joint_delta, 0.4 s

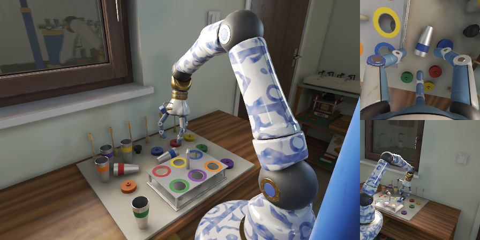R joints 11 27 -3 95 13 65 -3, 511 -59 108, -7 21 -98, 95 -27 -12, 65, tips 0 -40 147, 35 20 147, -35 20 147. Torso joints 430. Base. Camera -76 410 522, 69 -59 -42, -65 -76 0

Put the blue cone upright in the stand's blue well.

R474496464513509479650501t500500500i500500500m500500500
